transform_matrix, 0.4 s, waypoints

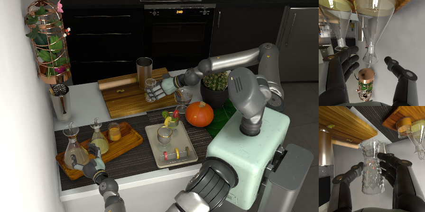R 646 -264 219, 81 25 -54, -28 96 2, 32, tips 0 -26 145, 23 22 146, 0 24 146, -23 22 146. L 682 195 153, 94 -35 -6, 35 94 0, 62, tips 0 41 145, 23 -39 146, 0 -39 146, -23 -39 146. Base. Camera -203 923 1403, 42 -62 -66, -82 -57 2
right matrix: -0.519 -0.283 0.806 0.646 -0.138 0.959 0.248 -0.264 -0.843 0.017 -0.537 0.219; gripper: 0.032; thumb: 0.000 -0.026 0.145; index: 0.023 0.022 0.146; middle: 0.000 0.024 0.146; ring: -0.023 0.022 0.146
left matrix: -0.054 0.350 0.935 0.682 0.017 0.937 -0.349 0.195 -0.998 -0.003 -0.056 0.153; gripper: 0.062; thumb: 0.000 0.041 0.145; index: 0.023 -0.039 0.146; middle: 0.000 -0.039 0.146; ring: -0.023 -0.039 0.146
base: 0.000 0.000 0.000

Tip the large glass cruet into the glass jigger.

right matrix: -0.522 -0.280 0.806 0.647 -0.134 0.960 0.246 -0.264 -0.842 0.020 -0.538 0.220; gripper: 0.018; thumb: 0.000 -0.010 0.140; index: 0.023 0.013 0.143; middle: 0.000 0.016 0.144; ring: -0.023 0.015 0.144
left matrix: -0.048 0.350 0.936 0.720 0.026 0.937 -0.349 0.178 -0.998 0.007 -0.054 0.153; gripper: 0.063; index: 0.023 -0.040 0.146; middle: 0.000 -0.040 0.146; ring: -0.023 -0.040 0.146
base: 0.000 0.000 0.001
